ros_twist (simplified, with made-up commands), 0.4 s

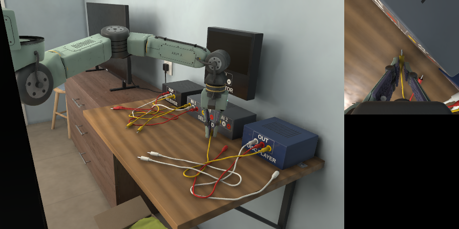R 768 -137 32, 0 0 -100, 64 -76 0, 11. Base. Camera 148 -783 458, 53 76 -38, 83 -56 2

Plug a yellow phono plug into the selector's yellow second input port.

twist: {linear: {x: -0.007, y: 0.050, z: 0.110}, angular: {x: -0.01, y: -0.01, z: -1.29}}
gripper: {position: 0.000}
cmd_vel: {linear: {x: 0.000, y: 0.000}, angular: {z: 0.000}}
